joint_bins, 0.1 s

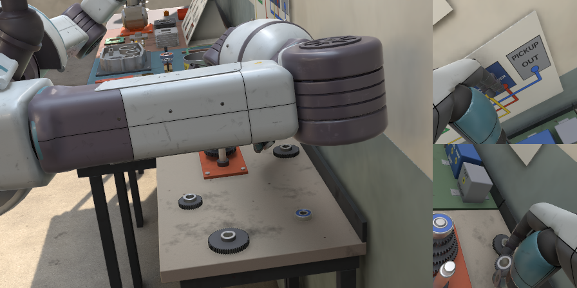R joints 131 16 -98 117 -125 65 -110, 598 221 59, 1 1 -100, 75 66 1, 15, tips 23 33 153, 23 80 155, 9 56 78. L joints 83 77 -6 110 79 -98 21, 625 533 335, 0 0 -100, -100 0 0, 119, tips 21 13 152, 30 -130 154, 6 -130 154. Torso joints 281. Camera 343 -939 563, 12 91 -39, 98 -16 -9

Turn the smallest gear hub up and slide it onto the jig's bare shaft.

133 125 124 131 124 138 128 1 128 128 128 128 128 128 128 128 128 128 128 128 128 128 128 128 255 128 128 128 128 128 128 128 128 128 128
